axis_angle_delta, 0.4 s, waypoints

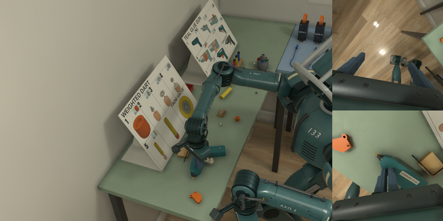R 496 -81 862, 0 -1 -100, 46 -89 1, 6. L 440 346 1043, 0 0 -100, 0 -100 0, 110. Base. Camera 637 961 2068, -3 -76 -65, -99 13 -10

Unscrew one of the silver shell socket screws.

right position: -0.1 0.1 0.0; rotation: -0.02 0.00 1.00 10.9; gripper: 0.0
left position: 0.0 0.0 0.0
base: 0.0 0.0 0.0
